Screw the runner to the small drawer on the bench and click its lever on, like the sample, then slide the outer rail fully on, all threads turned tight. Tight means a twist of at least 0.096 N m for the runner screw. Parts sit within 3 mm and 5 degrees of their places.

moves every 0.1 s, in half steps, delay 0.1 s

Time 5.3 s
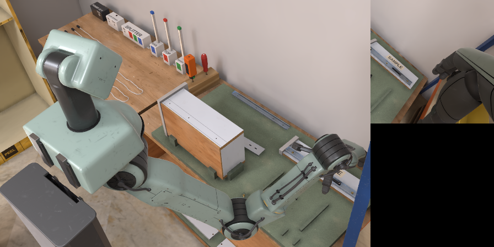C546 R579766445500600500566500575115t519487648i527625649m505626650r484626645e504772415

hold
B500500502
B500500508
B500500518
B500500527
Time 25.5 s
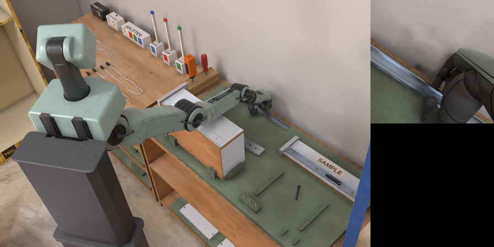C546 R542867618505600504577494564007t522538627i524576629m508552583r486549574e467779532

Rt500501500i500497500m500500497r500501497
Ri500499500m500501499r500501499
hold
R498502500t500501500m500500502r500500502
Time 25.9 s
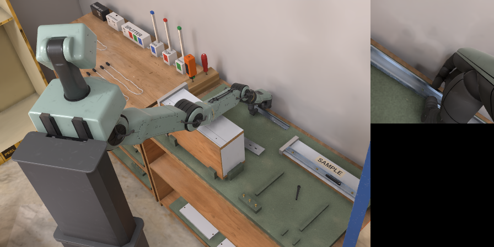C546 R542867618505600504577494564007t522538627i524576630m508552582r486550572e467779532

R500490500
R498474500m500500502
R497456497t500502500i500497500r500500501
R493444494t501502500
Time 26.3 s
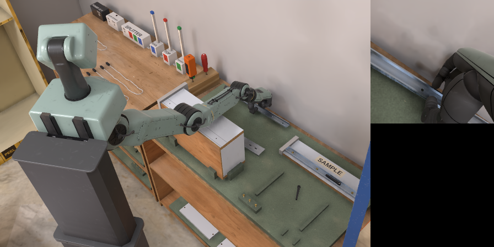C546 R541862617505600504577494564007t522538628i524576630m508552584r486550574e464785529

R490438492m500500501
R483438486t501503499
R479436483i500497499
R476428480
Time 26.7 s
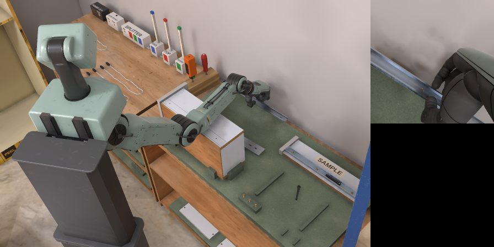C546 R538848615505600504577493564007t522538629i524575631m508552585r486550575e459793523

R472416477
R471410475
R471406475
R468406477
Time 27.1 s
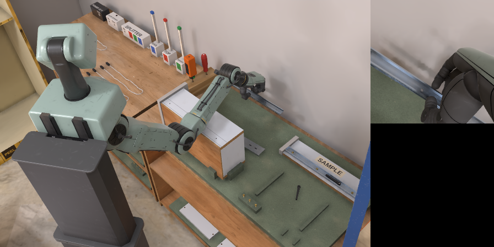C546 R531829609505600505577493564007t522538629i524575631m508552585r486550575e455798520

R467408474
R460414469
R451422462
R441438452
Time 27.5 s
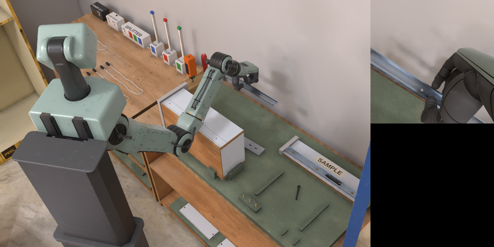C546 R522810602505600505577493564007t522538629i524575631m508552585r486550575e453800519

R433458444
R425476440
R422490438
R422498436
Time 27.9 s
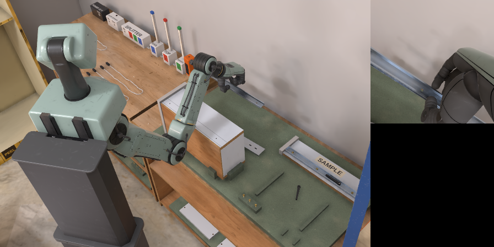C546 R504804588506600505577492564007t522538629i524575631m508552585r486550575e445807512

R422500436
R422500438498498502500
R422500438
R422502438
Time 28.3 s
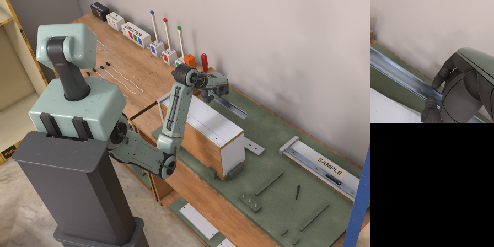C546 R489804576506600505576492564007t522538629i524575631m508552585r486550575e435814503

R422502436
R424500436
R426500438
R441506452
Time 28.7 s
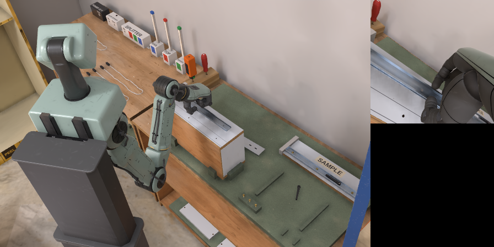C546 R472804562506600505576492564007t522538629i524575631m508552585r486550575e425819492

R468514477
R489516493
hold
hold
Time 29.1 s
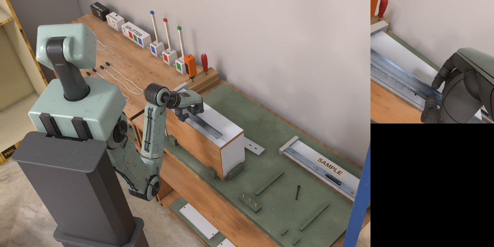C546 R467807558505600504576493565007t522538629i524575631m508552585r486550575e422821487

hold
hold
R502506500501500504500
R504514501500500508500
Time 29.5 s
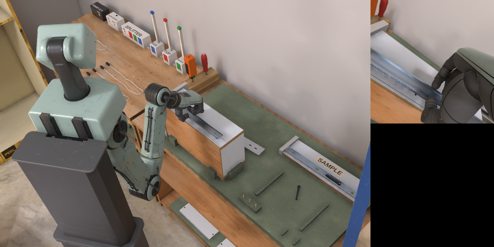C546 R467807558503600504576495564007t522538629i524575631m508552585r486550575e422821487

R504516501500498508500
R504516501
R500516500
R498514500
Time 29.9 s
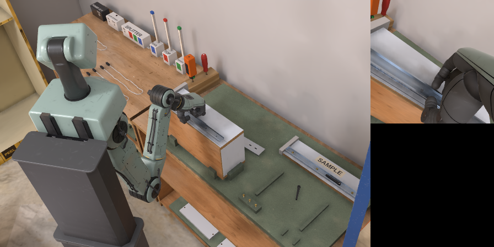C546 R468811558500600504576497565007t522538629i524575631m508552585r486550575e422821485

R500508500
hold
R500500500
hold
hold
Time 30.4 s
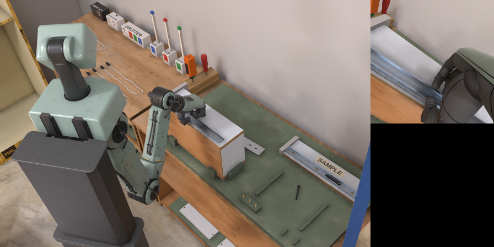C546 R468812558500600504576497565007t522538629i524575631m508552585r486550575e421821484

R500500500
R498502500498502500500
R498504500
R500504502
R500504500
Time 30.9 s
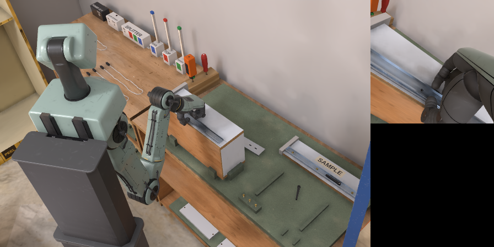C546 R468813558500600504576497565007t522538629i524575631m508552585r486550575e421821484

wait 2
R500500500
hold
R500498500
R500496500
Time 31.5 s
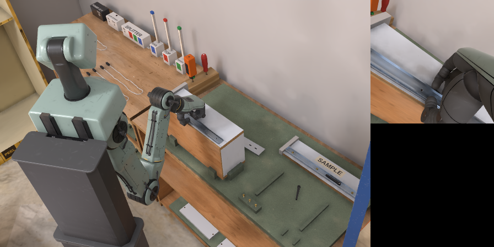C546 R468813558500600504576498565007t522538629i524575631m508552585r486550575e421821484

hold
R500498500500498500500
R500500500
R500502500
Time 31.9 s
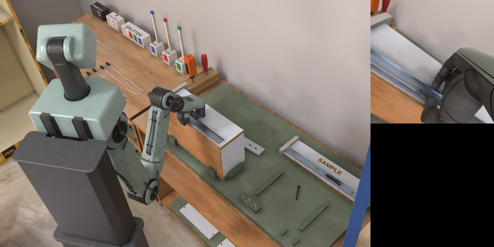C546 R468813558500600504576497565007t522538629i524575631m508552585r486550575e421821484

hold
R500502500
hold
R500500500
hold
Rt500501500i500499500
Rt500499500i500501500
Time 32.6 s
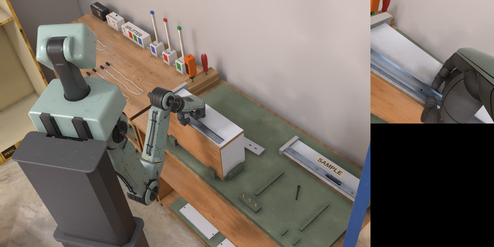C546 R468813558500600504576498565009t522537629i524577631m508552585r486550575e421821483

hold
Rt500498500i500502500
Rt500498500
Rt500496500i499504500
Rt500493502i499506500m500500503r500499503
Rt500490501i499509499m500500504r500499504
Rt500492500i499508500
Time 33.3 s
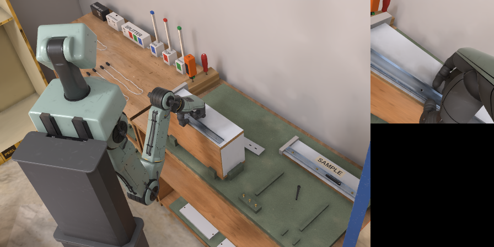C546 R468813558500600504576498565020t522529630i523583631m508552587r486549577e421821483

Rm500500502r500500502
Rt500498499i500502500
hold
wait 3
R500494500e498492498
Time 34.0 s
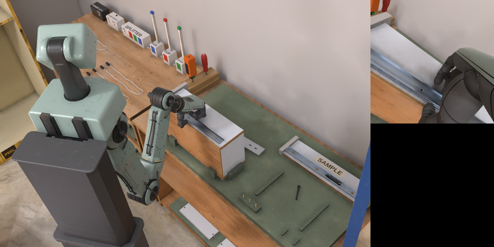C546 R468813558500600504576498565027t522524628i522588630m508552589r486549579e421821483

R500482500e498480498
R500468500e498466498
R500456500e502458502
R500446500e504456509
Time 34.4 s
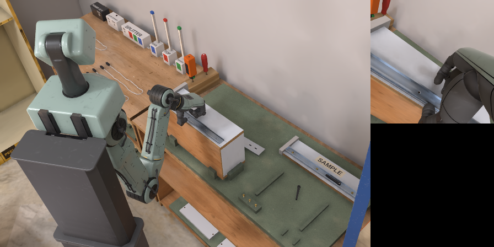C546 R468808559500600504576498565027t522524628i522588630m508552589r486549579e421815484

R500448500e504458509
R500456500e502460502
R500460500e498460498
R500458500e500458500
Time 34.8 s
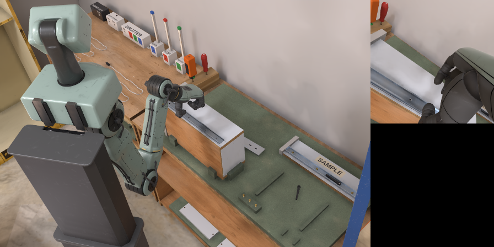C546 R468796559500600504576497565027t522524628i522588630m508552589r486549579e421805485

R500460500e500458498
R500460500e498458498
R500460500e498458498
R500460500e498458498
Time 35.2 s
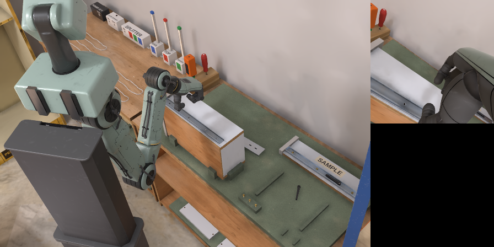C546 R468788559500600504576497565027t522524628i522588630m508552589r486549579e421796485

R500460500e498458498
R500464500e495460493
R500476500e494468489
hold
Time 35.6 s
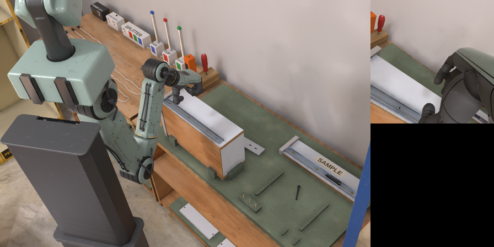C546 R468779559500600504576498565027t522524628i522588630m508552589r486549579e421787483

hold
hold
hold
hold
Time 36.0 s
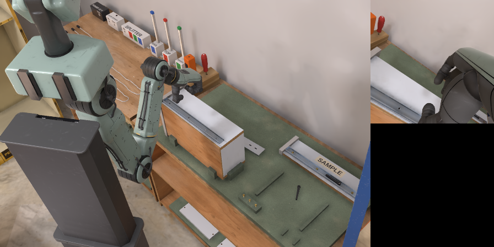C546 R468779559500600504576497565027t522524628i522588630m508552589r486549579e421787483

R513506480t500502500i500498500
R530514459t500505500i500495500
R544524438498500500500t500508500i501492500
R553528426t500510500i501490500
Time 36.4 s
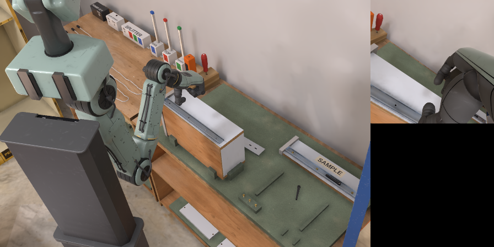C546 R472781553500600503576498565022t522528629i522585630m508552589r486549579e419788477

R557532420t500509500
R557534420498502498500t500506500i501495500
R556542424497502497500t500499500i500499500
R553552428t500497499i501495498m500500499r500500499
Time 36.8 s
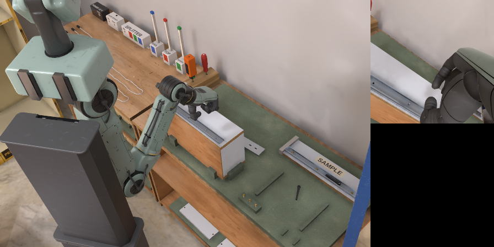C546 R484789535501600503576498565007t522538629i524576631m508552589r486549579e413788469

R547562435497500497500t500496500i500499500m500500501r500500501
R544570440t500501500i500498500m500500501r500500501
R538578447497502497500t500504501i500500501
R536584451
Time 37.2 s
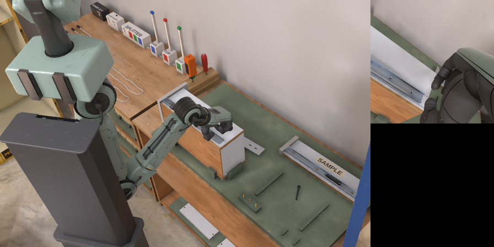C546 R495803521501600501576498565008t522535629i524574630m508552590r486549580e405788465

R535588454497500497500t501504498i501495498m500500499r500500499
R532588456497500497500t500500499i500499500m500501500r501500500
R532588456497500497500t500500499i500499499
R533588454497500497500t499500501i499502501
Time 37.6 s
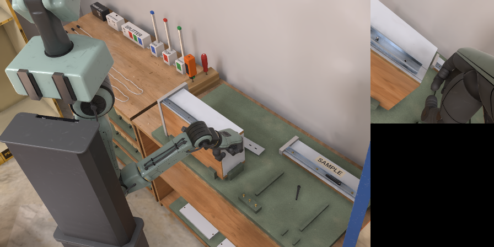C546 R502822510502600499576499565004t523539628i524572630m508552589r487549580e401788465

R533588454r499500500
R534588456497500497500
R534586458
R531582460496502499500
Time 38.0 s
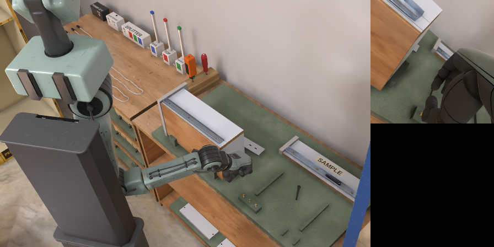C546 R509842500503600498576499565005t522539629i524573630m508553590r486549580e403788467

R520568474
R509550488
R502526498
hold
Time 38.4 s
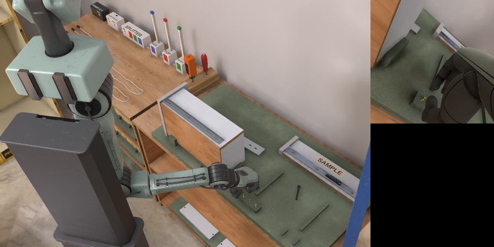C546 R513855495502600497577500564005t522539629i524573631m508553590r486549580e406788468

hold
R500500500
R500502500
R502514500498500498500
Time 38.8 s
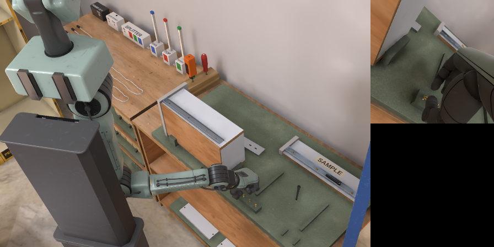C546 R513855495503600496577500564005t522539629i524573631m508553590r486549580e406788468

R502528500
R500528500
R502520500
hold
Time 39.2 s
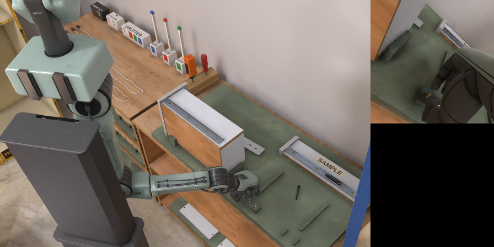C546 R513860495504600496577500564005t522539629i524573631m508553590r486549580e407788468

R500502500500498500500
hold
Rt500504500i500497500
Rt500505500i500495500
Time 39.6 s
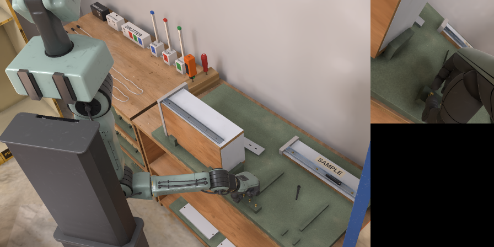C546 R513861495504600496576500565004t522539629i524573631m508553590r486549580e407788468

hold
Rt500503500i500495500
Rt500503500i500495500
Rt500499500i500499500
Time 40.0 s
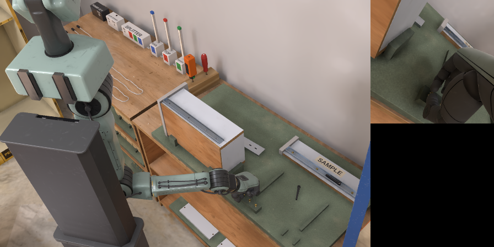C546 R513861495504600496576500565000t522544629i524567631m508553590r486549580e407788468

Rt501501498i501498498m500500499r500500499
Rt501503498i501497498m500500496r500500497
Rt501504498r500500496
Ri500497499m500500496
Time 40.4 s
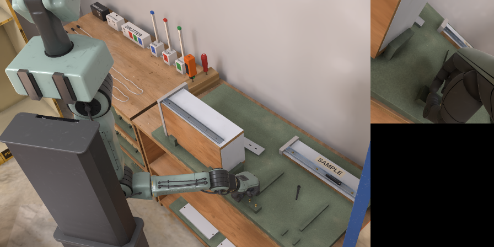C546 R513861495504600496576500565000t522544628i525566630m508553587r486549578e407788468

Ri500496498m500500496r500500497
Rt501505498m500500496r500500497
Ri501495497m500500496r500501497
Rt501506498i501494497m500500496r500501497
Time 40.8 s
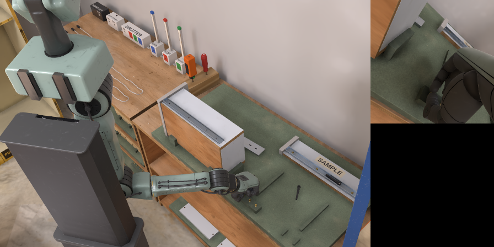C546 R513861495504600496576500565000t522544628i525566631m508553582r486549574e407788468

hold
R500498500m500500497r500501497
R500492500
R500486500t501506497m500501498r500501497
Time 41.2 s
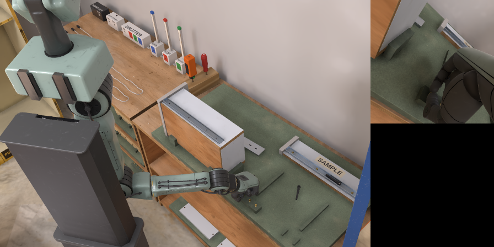C546 R513861495504600496576500565000t522545629i525566631m508553578r486550570e407788468

R500480500
R500474500
R500472500
R500478500
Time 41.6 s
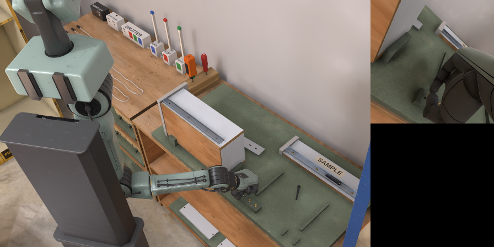C546 R513856495504600496576500565000t522545629i525566631m508554576r486551568e406788468

R500490500
hold
hold
R494480507
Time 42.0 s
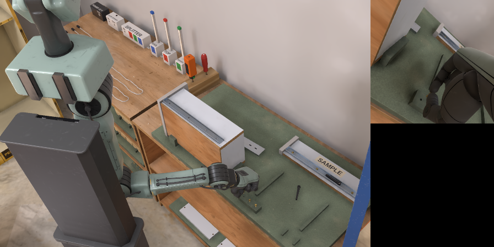C546 R513854495504600496576500565000t522545629i525566631m508554576r486551568e406788468

R488456516500498500500
R484436525500496500500
R480422533500494500500
R478416536500494500500
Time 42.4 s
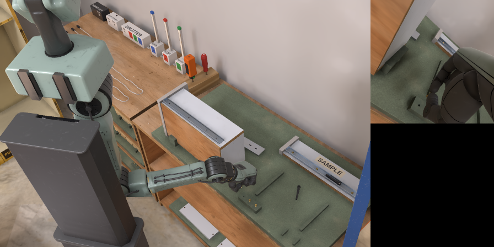C546 R511843499504600496575500566000t522545629i525566631m508554576r486551568e403788467

R478416534500496500500
R478414534502494502500
R478414534502494502500
R477416540500494502500
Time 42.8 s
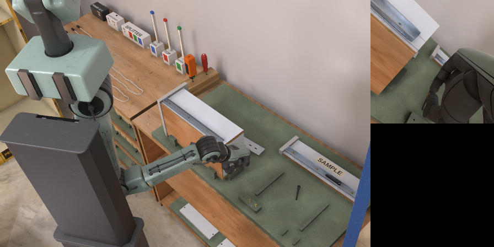C546 R506824507505600496572499570000t522545629i525566631m508554576r486551568e404788466

R474422545500494502500
R467436556500494500500
R459450567502494500500
R455464572502494502500
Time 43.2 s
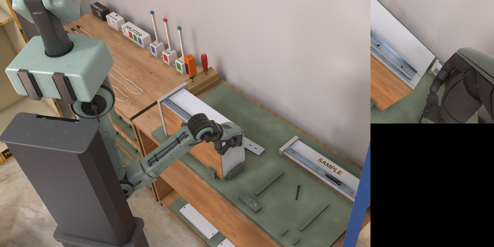C546 R498807520505600496569500573000t522545629i525566631m508554576r486551568e407788466

R458478569500494502500
R471502549
R487520524
R496524507
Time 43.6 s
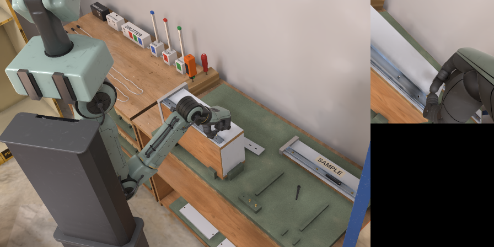C546 R492806530505600495567501575000t522545629i525566631m508554576r486551568e408788466

R500518500
R500508500
hold
hold
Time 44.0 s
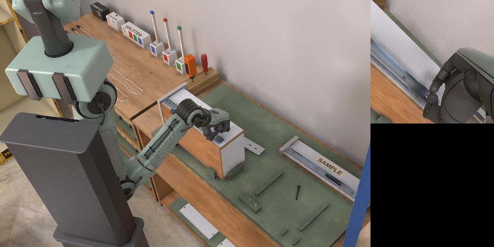C546 R491809531504600496567500575000t522545629i525566631m508554576r486551568e407788465

hold
R500504498
R502508498
R502508498
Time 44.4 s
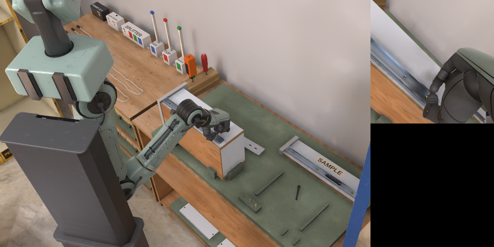C546 R492810531504600496567500575000t522545629i525566631m508554576r486551568e407788465

hold
R500502500500504500500
R500502500500508500500
R500504500500508500500
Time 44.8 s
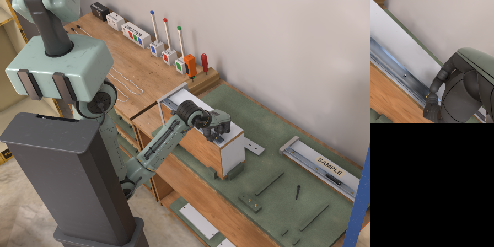C546 R492811531504600496569500573000t522545629i525566631m508554576r486551568e407788465

R500502500500508500500
R500502500500510500500
R500502500500510500500
R500504500500508500500
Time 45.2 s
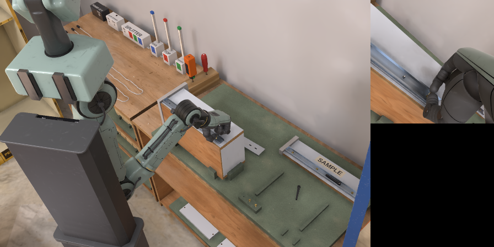C546 R492811531504600495574500568000t522545628i525566631m508554576r486551568e406788464

R500504500500508500500
R500506500500510500500
R500506500500508500500
R498506500500504500500
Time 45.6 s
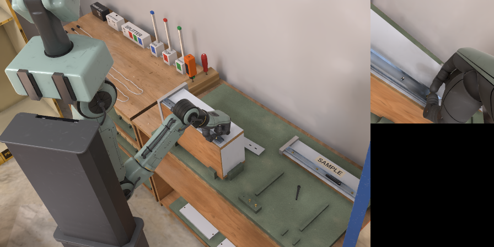C546 R492811531504600496578500562000t522544628i525566630m508554576r486551568e406788464

R500506500
R500506500
hold
hold
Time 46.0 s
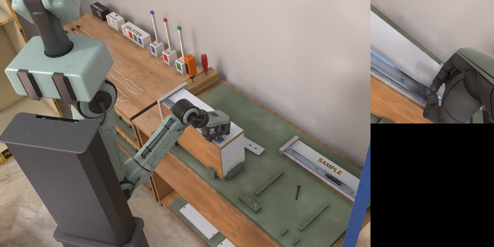C546 R492811531504600496578500562000t522544628i525566630m508554576r486551568e406788463

R500502500
R500496500
R500494500500498500500
R500492500500494500500
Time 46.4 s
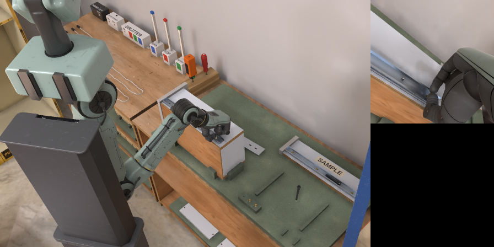C546 R492810531504600496578500563000t522544628i525566631m508554576r486551568e406788464

R500494500500486500500
R500498502498480500500
R502500502498480500500
R502498500500486500500
